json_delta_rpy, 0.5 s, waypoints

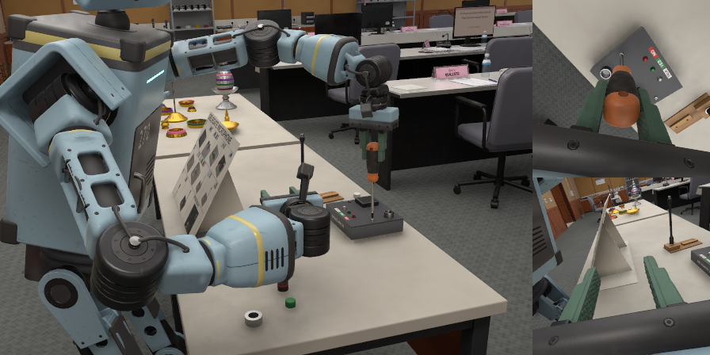R 382 -130 221, -24 97 -5, 97 24 0, 50. L 621 126 219, 2 0 -100, -83 56 -2, 32. Base. Camera 387 -1139 608, -3 94 -33, 100 2 -4

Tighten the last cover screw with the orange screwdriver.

{"right": {"position": {"x": -0.2, "y": 0.0, "z": -0.2}}, "left": {"position": {"x": 2.0, "y": 0.8, "z": -5.2}, "rotation": {"roll": 0.1, "pitch": 0.2, "yaw": 44.3}, "grip": 0.01}, "base": {"forward": 0.0, "left": 0.2, "turn_left": 0.0}}
